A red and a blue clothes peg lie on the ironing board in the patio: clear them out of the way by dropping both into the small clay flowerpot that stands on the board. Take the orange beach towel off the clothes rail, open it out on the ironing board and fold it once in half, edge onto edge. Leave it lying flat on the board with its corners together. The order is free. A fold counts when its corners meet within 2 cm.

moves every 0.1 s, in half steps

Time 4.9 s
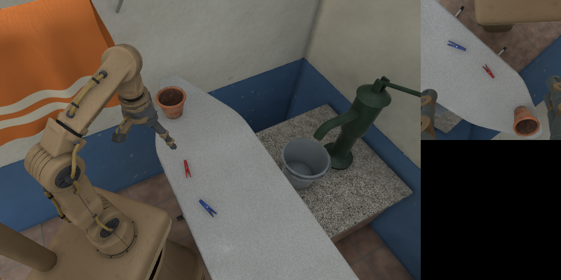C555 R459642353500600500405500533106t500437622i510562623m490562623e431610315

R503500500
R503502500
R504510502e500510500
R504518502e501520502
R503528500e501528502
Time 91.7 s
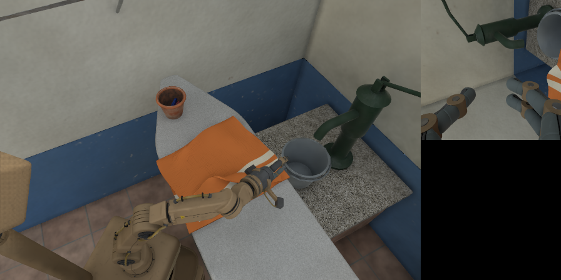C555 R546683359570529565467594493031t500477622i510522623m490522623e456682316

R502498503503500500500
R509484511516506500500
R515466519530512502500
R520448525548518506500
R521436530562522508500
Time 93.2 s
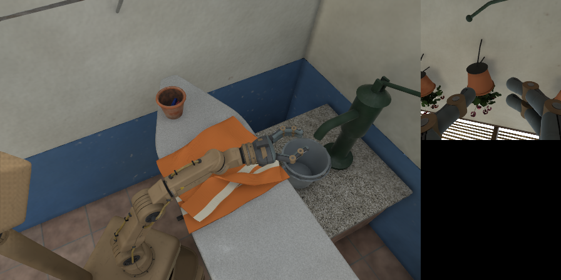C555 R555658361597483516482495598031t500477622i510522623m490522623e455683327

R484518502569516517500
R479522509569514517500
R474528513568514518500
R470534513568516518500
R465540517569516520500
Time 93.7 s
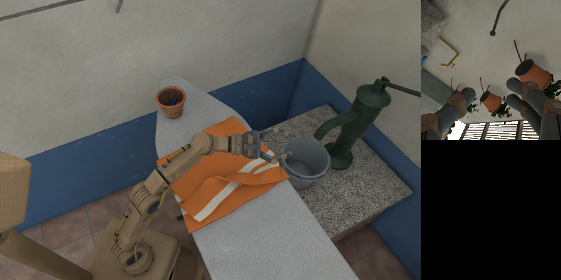C555 R547666363600498493504428570031t500477622i510522623m490522623e453684333

R461546518567516521500
R455552520566518522500
R449558522564522523500
R441562526564524526500
R434566529562524528500
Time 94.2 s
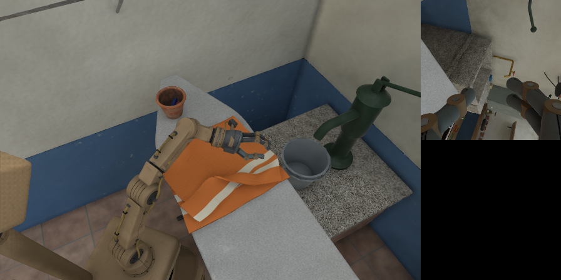C555 R534680369595525482528406518031t500477622i510522623m490522623e450685339

R425568531561528529500
R418568531557530531500
R413568532553530532500
R415562528546528530500
R435546521534522524500
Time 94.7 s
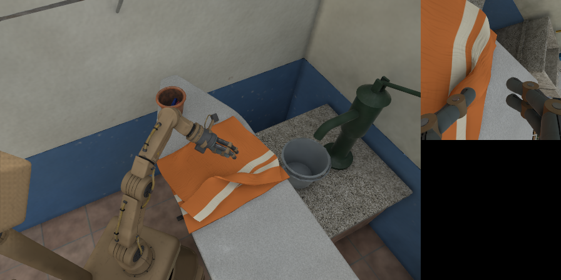C555 R509700378577561481549425457031t500477622i510522623m490522623e445686344

R457530513522516518500
R481516505510508510500
hold
hold
R503500500
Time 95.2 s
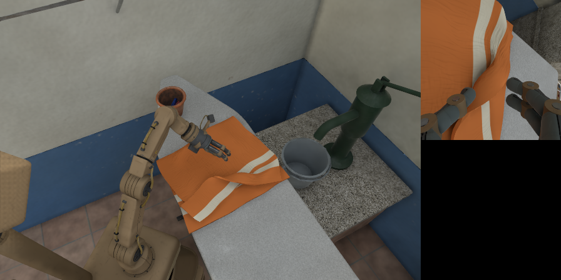C555 R504703379572567482551431449031t500477622i510522623m490522623e444686345

hold
R500502500
R489512496492500503500
R475524491485498507500
R461536490479496509500
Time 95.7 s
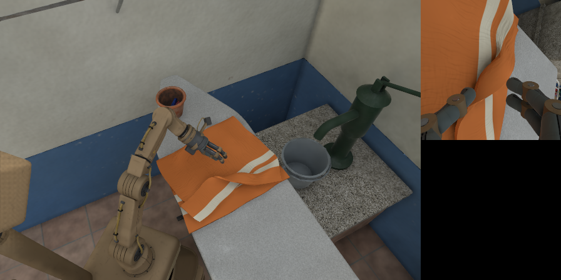C555 R501706378571567479553429453031t500477622i510522623m490522623e442686344

R455542487473496511500
R462540484475498510500
R475534484482500506500
R488530484488504504500
R499526486
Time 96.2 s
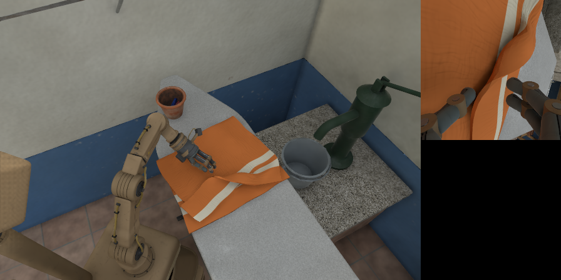C555 R492717374567566466558425468031t500477622i510522623m490522623e439684343

R506522488497502502500
R509518488
R510512490500498503500
R513506490
R515504486
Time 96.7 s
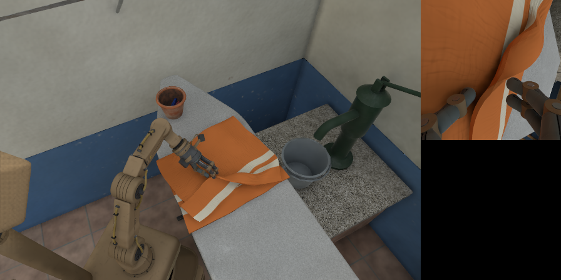C555 R494720371566567465559426469031t500477622i510522623m490522623e439683340

R515502480
R517500476
R519500475500502500500
R516500475
R514500479500502500500
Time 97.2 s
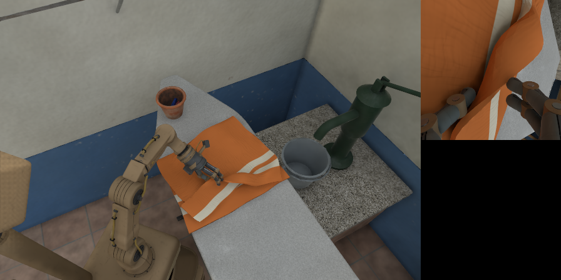C555 R498720364566567465559426468031t500477622i510522623m490522623e440681336

R510500484500502500500
R505500491
R505500496
hold
hold
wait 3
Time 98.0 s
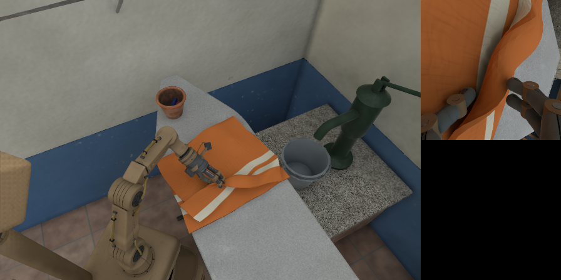C555 R499720362565567464559426468031t500477622i510522623m490522623e440680335

R503500500
hold
hold
R498500494501502502500
R495500487
R490500480500504503500
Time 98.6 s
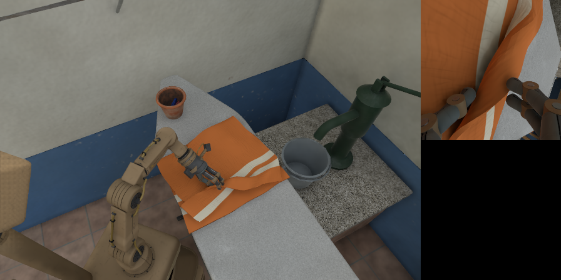C555 R498720360564567464559426467031t500477622i510522623m490522623e439680333

R486500475501504504500
R485500474502504503500
R483502472502504503500
R483502472501504504500
R483500472501504504500
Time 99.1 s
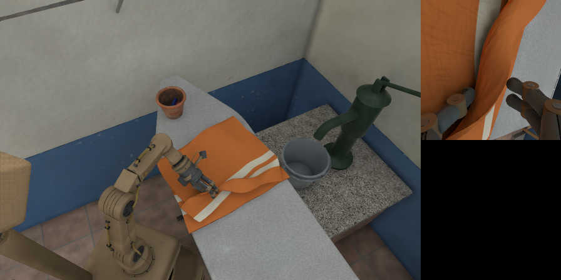C555 R494720354561570463560428464031t500477622i510522623m490522623e436677327

R482500474501502504500
R484502477501502504500
R489502483
R495500491501500502500
R499500496
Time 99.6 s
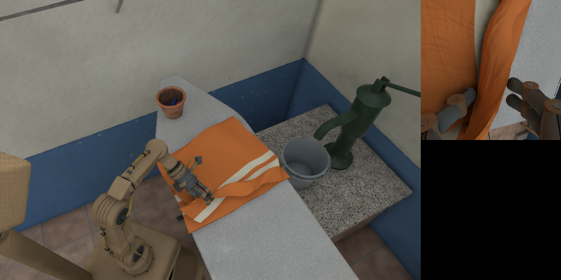C555 R490720348559572464561431462031t500477622i510522623m490522623e433676321

hold
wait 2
R496500495500502500500
R489500489500504500500
R481500482500506500500
R477500477498506501500
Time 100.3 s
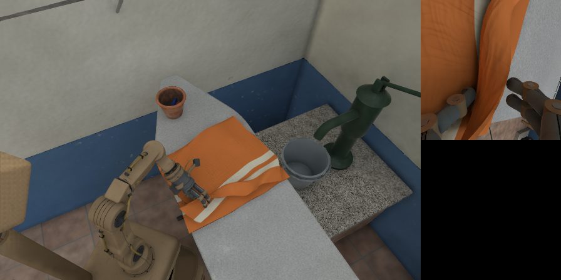C555 R487720345558572462560430460031t500477622i510522623m490522623e432676319

R477500477498504501500
R480500480500504500500
R487500490
R496500495
hold
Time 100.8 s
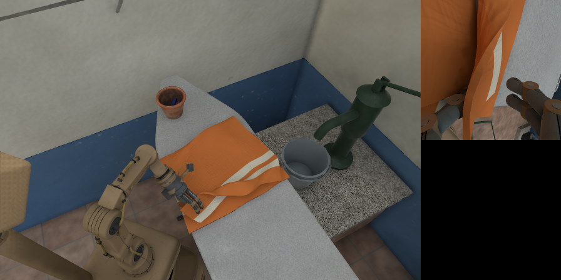C555 R482720341558572461559430459031t500477622i510522623m490522623e430675314

hold
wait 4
R501502502
Ri500499500
Rt500505500i500494500m500496500
hold
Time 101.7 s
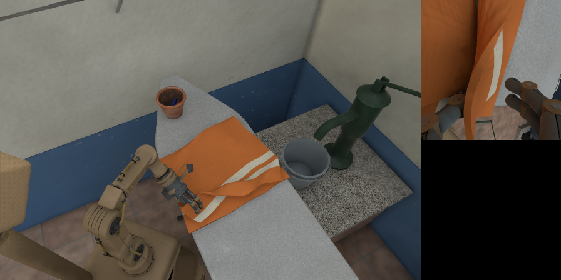C555 R482720341557572460559430459027t500479622i510520623m490520623e430675314

Rt500505500i500494500m500496500
Rt500505500i500494499m500496500
Rt500505500i500494499m500496500
Rt500505500i500495500m500496500
Rt500505500i500496500m500496500
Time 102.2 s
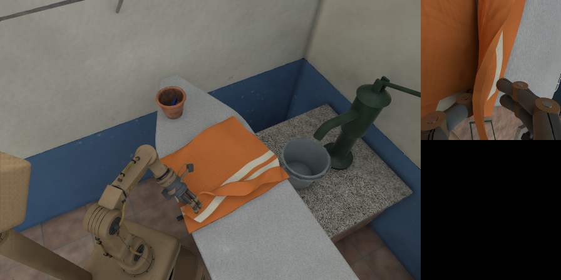C555 R482720341557572460559430459014t500486622i510512623m490515623e430675314

Rt500505500i500496500m500496500
Rt500505500i500495500m500496500
Rt500505500i500495500m500496500
Rt500505500i500495500m500496500
Rt500505500i500495500m500495500
Rt500506499i500494499m500495500
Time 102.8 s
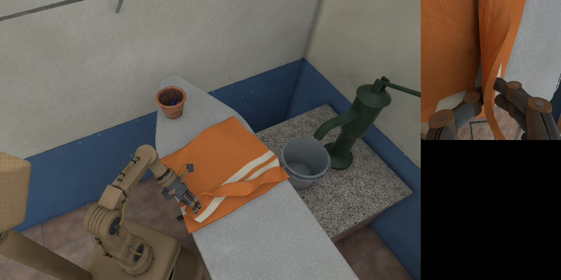C555 R482720341557572460559430459002t500492624i510508625m490509624e430675314

Rt500502499i500492499m500494500
Ri500491498m500493499
Ri500496498m500492499
Ri500498498m500492499
Ri500496498m500494499
Rt500513494i500488495m500491495
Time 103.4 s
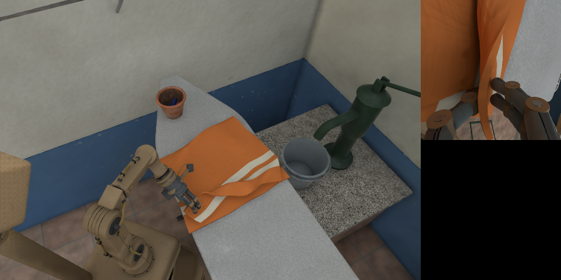C555 R482720341557572460559430459002t500489624i510506624m490505625e430675314

Rt500521489i500482492m500486492
Rt500527484i500478488m500481488
Rm500481489
Rt500526485
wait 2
R506488501506498508500
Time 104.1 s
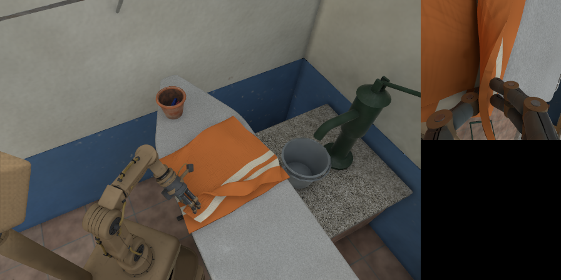C555 R482720341557572461560431459001t500490623i510505625m490505624e430675314

R508472501512492519500
R518452504515480526500
R529438508516464530500
R535434508513450526500
R537442504509444518500
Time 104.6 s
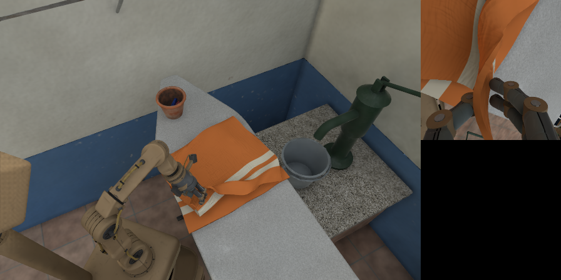C555 R488705343545588487585453474000t500490624i510505624m490504623e429675313

R522470493507460515500
R505498483507478515500
R496510482508488514500
R496514485510492513500
R499516488510494513500
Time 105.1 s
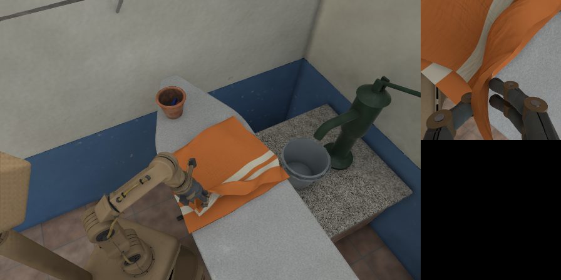C555 R488705339534594503593467487000t500490624i510505624m490504623e429675313

R501514492511496511500
R502512493515498509500
R503510495515502506500i500479489
R506510498518508506500
R509510498521512507500
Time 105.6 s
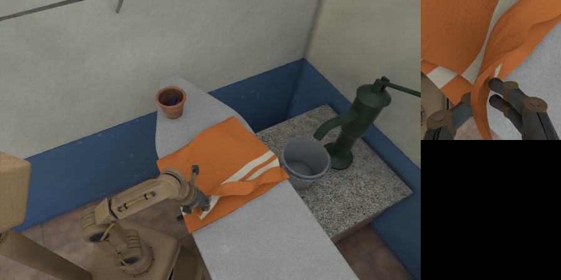C555 R489708338527595517595476480000t500490624i510504624m490504623e427675313

R510510497522520508500
R512508499522528508500
R512508499525534509500
R513508497527538512500
R515510496527542515500
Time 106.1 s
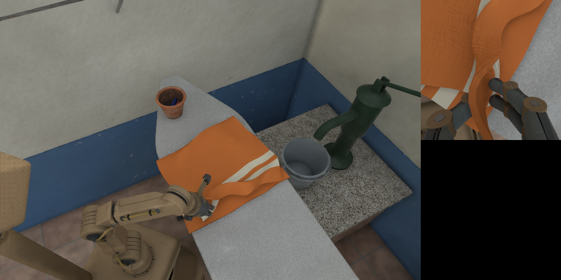C555 R491711337526592531585494448000t500490624i510504624m490504623e427675313

R518510496528546516500
R518508494526546517500
R518508491526546517500
R520510490526544517500
R521510488526540517500
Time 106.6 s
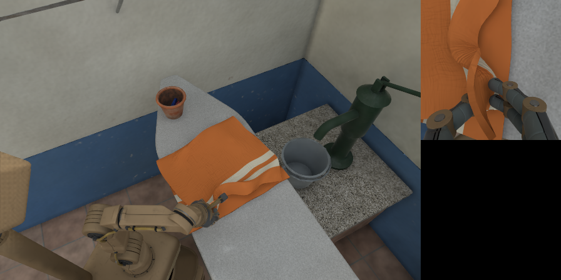C555 R496713335527586544555524420000t500490623i510504624m490504623e429675314

R523510487525534519500
R519514488523524520500
R508522491523508523500
R498528497525492526500
R492528503531484529500
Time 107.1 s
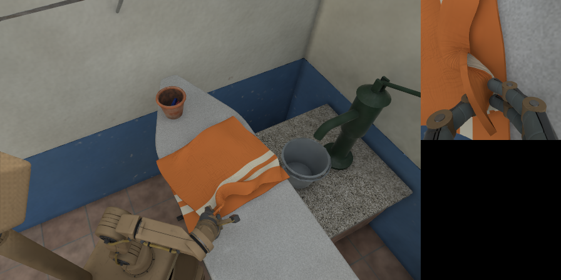C555 R498718333513578561538553425000t500490623i510503624m490504623e438676312

R489524506533482533500
R491516507534484534500
R495510507534488537500
R501506504529492533500
R500500503521496527500
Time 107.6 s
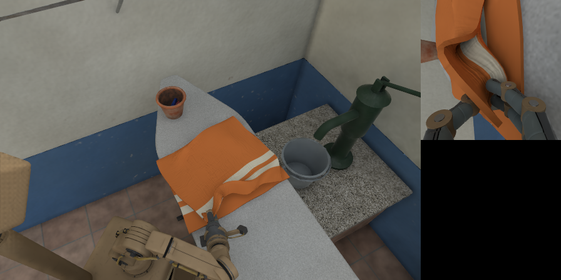C555 R495720334484554583524583450000t500490624i510502623m490505624e454681305

R489494506514500512500
R477488510508506497500
R463484511498516481500
R457486510492522473500
R471494508494516482500
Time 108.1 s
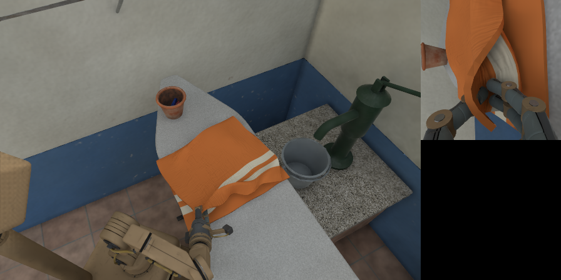C555 R487716336501553585527582449000t500490624i510503623m490504623e441677309

hold
hold
hold
hold
R501500502
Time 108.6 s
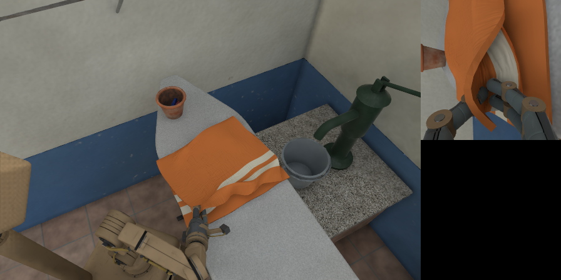C555 R487716336501553585527581448000t500490624i510503623m490504623e439676310

hold
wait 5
R507496489500500503500
R514494476499500506500
R520492464497500510500
R524494456497500512500
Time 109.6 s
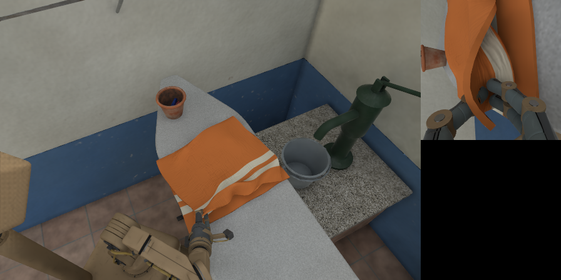C555 R489715331499554584523582448000t500490624i510503623m490504623e443677307

R524504453497502512500
R523512454495502514500
R520520457495502514500
R519524460495502514500
R512520470496500511500
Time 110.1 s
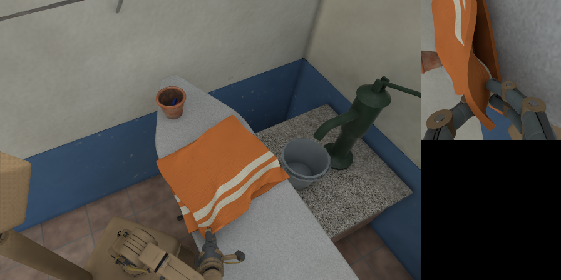C555 R495718318493556582512582445000t500490624i510502623m490504623e454682299

R506514482497500505500
R504506492497500502500
hold
hold
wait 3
R500500503
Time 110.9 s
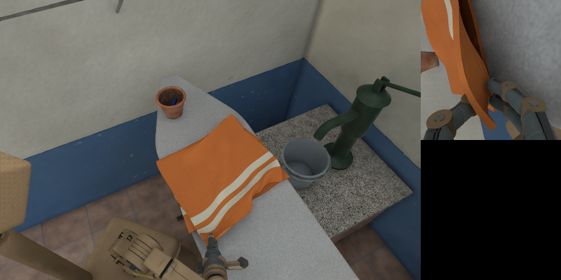C555 R496720315491558581510582443000t500490624i510502623m490504623e456684298

hold
hold
hold
Rt500523487i500485492m500485492
Rt500509494i500498497m500498497
Rt500493498i500514499m500512499
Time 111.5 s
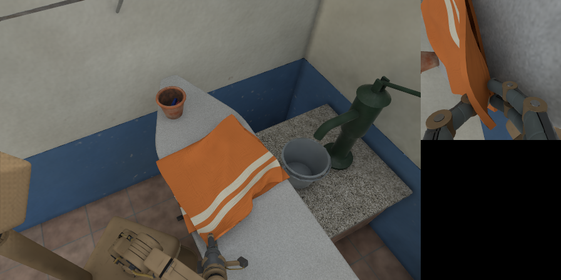C555 R495720316491558581510582443000t500490623i510504623m490505623e455684298

Rt500487499i500518500m500517500
Rt500485500i500519500m500519501
Rt500491501i500511501m500511501
Rt500497500i500504500m500504500
hold
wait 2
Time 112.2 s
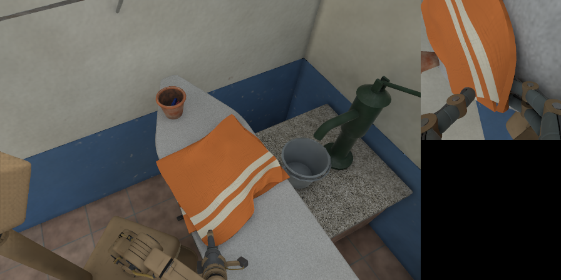C555 R495720316491558581510582443031t500477622i510522623m490522623e455684298

R505500483504512499500
R510500464506524498500
R511498453506530498500
R513498452506530498500
R513496452508532497500
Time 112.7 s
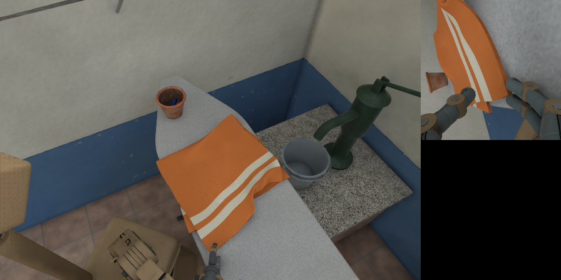C555 R498720304512552584499585447031t500477622i510522623m490522623e453684293

R509488460508532494500
R496458488510528490500
R482434519510522487500
R475440553494502489500
R476462577475480494500
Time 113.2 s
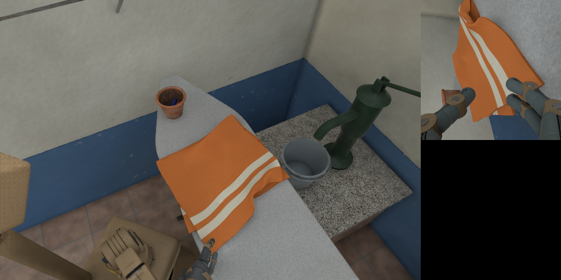C555 R495707308529550582499586448031t500477622i510522623m490522623e443679299

R480490584459464496500
R482510580448456495500
R484512574444452490500
R483506566444452483500
R486494560446456474500
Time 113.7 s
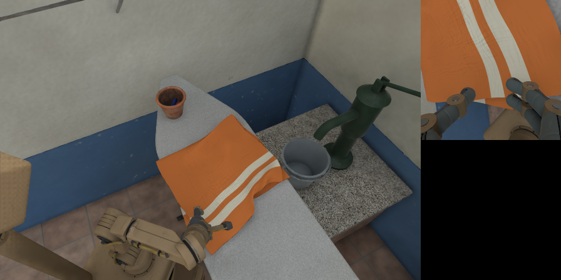C555 R490709326508580559529554421031t500477622i510522623m490522623e437676311

R486484554450458465500
R488470553454458457500
R486462557461458454500
R472478568463456463500
R454502581462456471500
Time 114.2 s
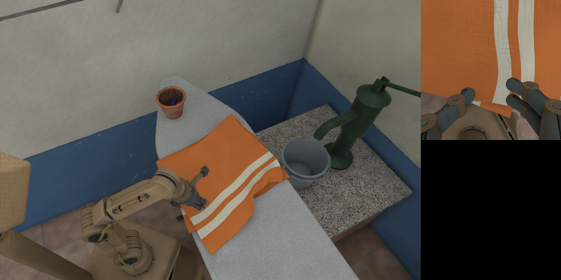C555 R483702343526594523574496433031t500477622i510522623m490522623e427675313

R438520587463454476500
R427530588464454477500
R418526587472452471500
R413516583482450461500
R409526559481450456500
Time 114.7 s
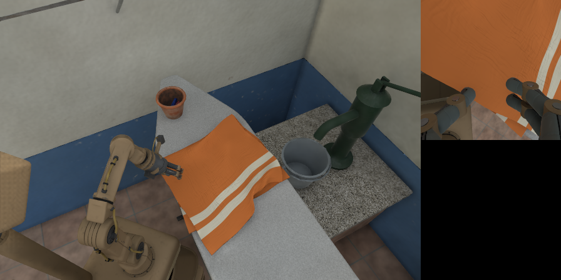C555 R462708366549586514586455476031t500477622i510522623m490522623e429676308

R411546529474454457500
R424556501472460451500
R442552484475462446500
R461536482486468453500
R477520487496474465500
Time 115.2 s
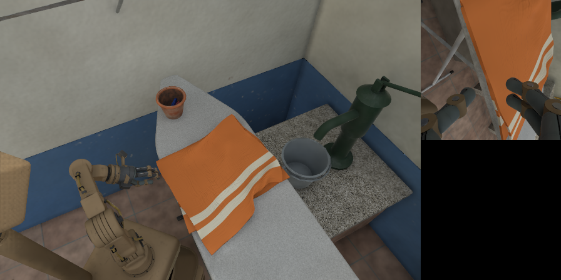C555 R445718366578558523557419514031t500477622i510522623m490522623e432676310

R489510493498484481500
R498504497498496494500
hold
hold
hold
hold
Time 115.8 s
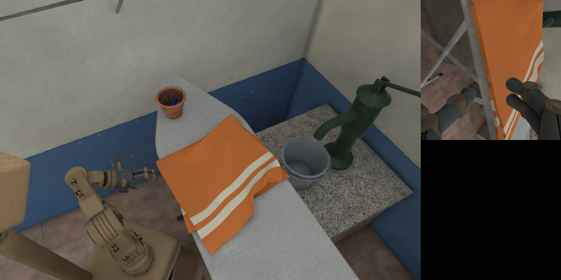C555 R444719365580554526551416517031t500477622i510522623m490522623e432676310

R503502500
R504504499
hold
hold
R508510514
